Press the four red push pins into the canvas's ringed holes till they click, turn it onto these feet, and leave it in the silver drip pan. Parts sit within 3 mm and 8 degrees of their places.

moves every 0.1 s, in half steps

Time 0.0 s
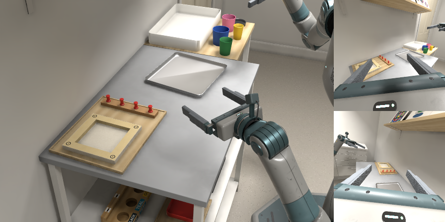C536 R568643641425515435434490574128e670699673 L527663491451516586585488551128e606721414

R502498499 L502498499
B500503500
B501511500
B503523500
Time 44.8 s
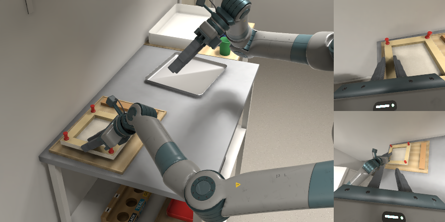C536 R504656521431568476523552582043e575667594 L435714503430565531539499592028e527675410

R486496484482516496500 L534416481525522480500
R480496482476518494504 L546428475533530473500
R477496479472520493500 L553440470538536469500
R477496477469522492503 L556444467541538468500
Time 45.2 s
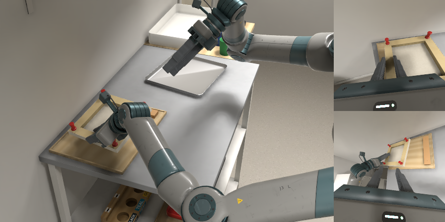C536 R501656518431567474533562571050e572670591 L442703499447566553552476582028e524672395

R477494477468522493500 L559442468543538467500
R477494479468522495503 L560440465543538467500
R477494479470522494500 L558440466541536468500
R480496480472522493500 L552444468538532471500
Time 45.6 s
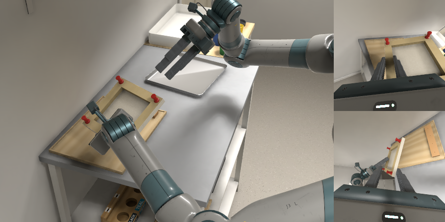C536 R497655514430565471545572553053e569673586 L452694494474558577561448560028e525674381

R483496483476518494500 L542454474530526476500
R486496484480516497500 L530466483522520484500
R490496489486510497500 L517480489
R495496491489508500503 L509488495507504495500
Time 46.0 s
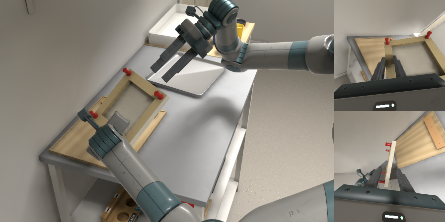C536 R494655512429564469551576540053e566676582 L457689491487550585562436547028e526676378

hold
R501498496498502501500
R501498497
hold
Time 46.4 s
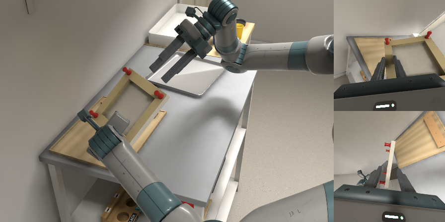C536 R493655512429563469552577538056e566676582 L457688491487550586561436546028e527677377

hold
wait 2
R493508492
R483520487500500500493
R469534479497500499500
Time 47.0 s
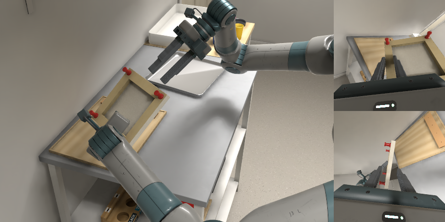C536 R492657511429563469552577538049e566677581 L457688491487550586561436546028e527677377

R463538475497500499496
R464536473
R472528476
R483518483
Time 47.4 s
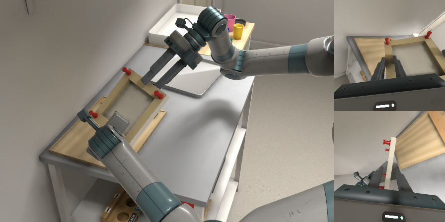C536 R486663507430564468552577538045e565682577 L457688491487550586561436546028e527677377

hold
hold
R504498499501500502487
hold
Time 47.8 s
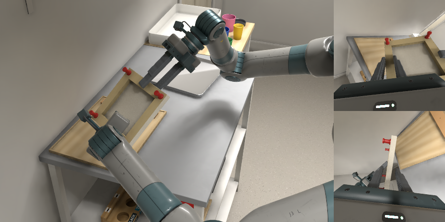C536 R485664506429563468552577538033e565683576 L457688491487550586561436546028e527677377

hold
hold
R501496497500500500468
hold
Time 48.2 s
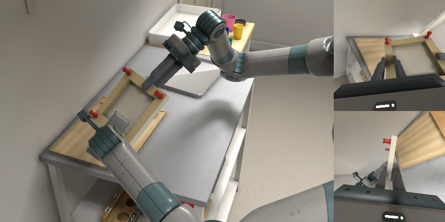C536 R485664506429563468552577538017e565683576 L457688491487550586561436546028e527677377

hold
hold
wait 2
L504498499500500500526
hold
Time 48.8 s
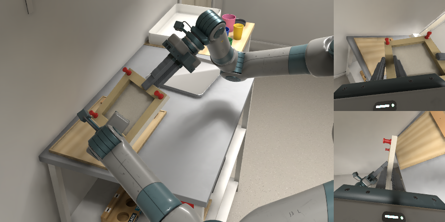C536 R485664506429563468552577538016e565683576 L457688491487550586561436546043e527677377

hold
hold
L498488490
L490472478
R506496504503498501500 L490454455498500505500
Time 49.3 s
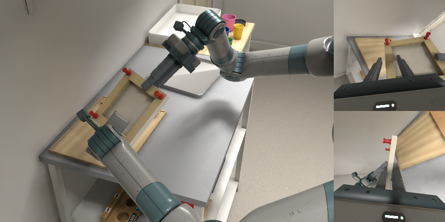C536 R485664506430564468552577538016e564682576 L456687490487550586561436546054e526676377

R511496517510496503500 L497442429490502514500
R520496537522490507500 L519442406480502527500
R530496559534484511500 L539448390471502536500
R541496583548476514500 L557458383465502543500
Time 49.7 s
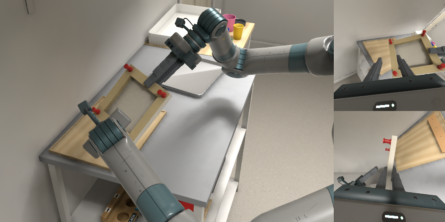C536 R487664512429565472548574548016e568680581 L458678476481556581569449552054e527669364

R549494604557470517500 L565462380461502546500
R552494619564468519500 L566464382461504546500
R554494625569466519500 L562466386463504543500
R555494627571466519500 L553472402467502538500
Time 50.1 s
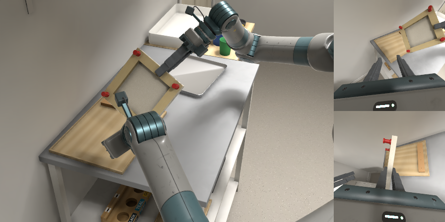C536 R495664531426565482528555579016e583672597 L469672456465565567579481559054e532662344

R557496626572466516500 L542478423474502529500
R557498626572466516500 L527486452483502517500
R557502626571466514500 L514492476
R556506624571468512500 L505496492
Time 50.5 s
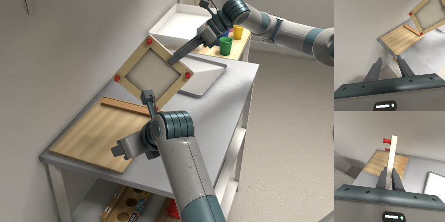C536 R504664553422562493506518598016e609661612 L474669446457568559580500560054e536658335

R552508619569470509500
R552508613569472507500 L501498497500500500500
R551510609568472505500e638326509
R553514609570472504500e622326491
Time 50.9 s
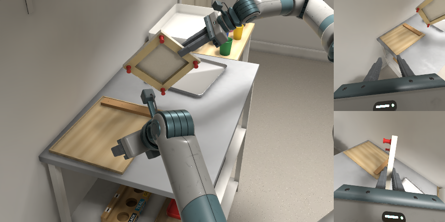C536 R512666573419558504488477597016e637636618 L474669446457568559581500559054e536657335

R555516614571472502500
R557522620573472501500
R556524624575472500500
R557524620574474499500e563452475
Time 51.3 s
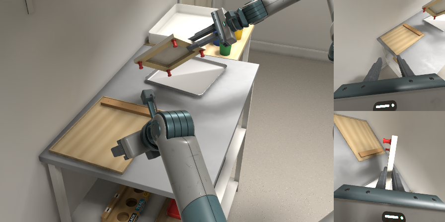C536 R520670594416552513474439575016e654612614 L474669446457568559580500559054e536657335

R548522597561480499500e554490485
R538518574547486500500e542516493
R527516556536490500500e529522498
R525514551532490501500e532534499
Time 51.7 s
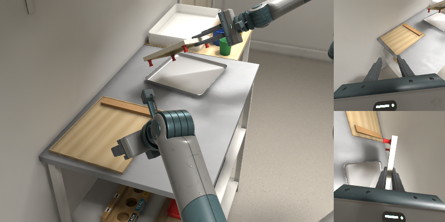C536 R527674609414547520467419549016e663611612 L474669446457568559581500559054e536658335

R523516545528492500500e532550501
R521520541524494502500e535570502
R517524534520498501500e531578504 L504498499
R515528531516498503500e526584501
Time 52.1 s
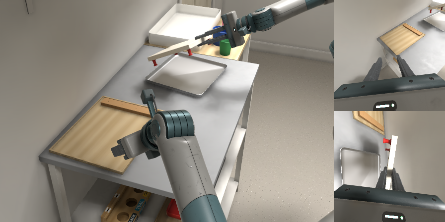C536 R530678617413543523466413535016e669620612 L474669446457568559581500559054e536658335

R515526529516498503500e527582499
R515526531516498503500e528582496
R517528528514498503500e527582492 Le499500503
R515532529512500504500e526584490
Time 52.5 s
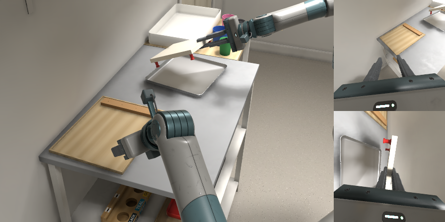C536 R533683622412540526466410526016e674634611 L474669446457568559581500559054e536658336

R514534527510500505500e523586487
R514536527510500505500e520588484
R513536525510500505500e521586482
R515540524510502505500e513588478
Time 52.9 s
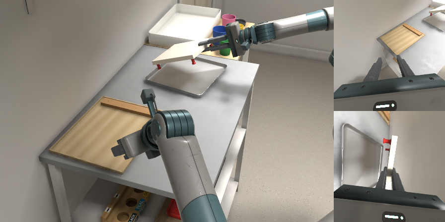C536 R535690627411536528469407521016e678649609 L474669446457568559580500559054e536657336

R515540524510502503500e514590476
R511530517508502504500
hold
R503502501
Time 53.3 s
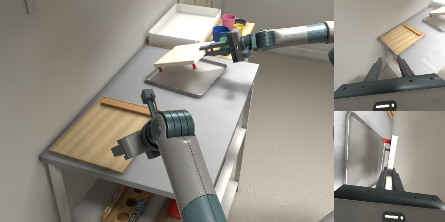C536 R536696631411534531470406517016e680661605 L474669446457568559580500559054e536658335

hold
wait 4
R503494497
hold
hold
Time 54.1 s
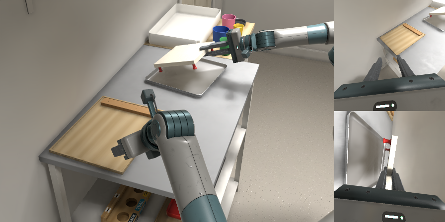C536 R536696631411534531470406517016e680661605 L474669446457568559580500559054e536658336

hold
R502510499
R501524497
R501536497501498502500
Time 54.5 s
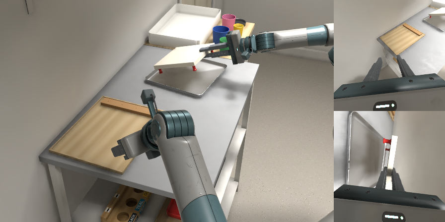C536 R536699631411534531470406517016e680663605 L474669446457568559580500559054e536658336

R501538497
R504528499
R505516496500500500510e499526492
R507510495500500500504e503522490
